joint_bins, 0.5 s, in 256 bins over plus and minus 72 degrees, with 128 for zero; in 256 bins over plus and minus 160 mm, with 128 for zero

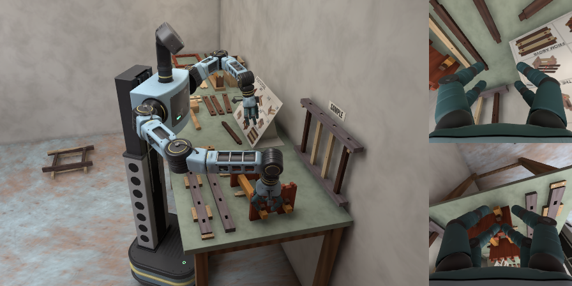R joints 84 42 -76 54 -87 97 -4, 583 -323 195, -6 21 -98, -96 -29 0, 35, tips 18 -25 131, 19 25 131, -19 8 131, -19 -8 131. L joints 116 82 -113 135 -96 81 148, 392 277 202, 21 -1 -98, -7 100 -3, 51, tips 19 34 131, 19 -34 131, -19 -34 131, -19 34 131. Torso joints 714. Base. Camera 702 -1229 1010, -28 80 -53, 95 33 0

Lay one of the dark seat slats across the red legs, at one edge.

128 128 128 128 128 128 128 78 128 128 128 128 128 128 128 128 128 128 128 128 131 172 131 124 120 146 128 118 128 128 128 128 128 128 128 128 128 128 128 128 127 128 128 128
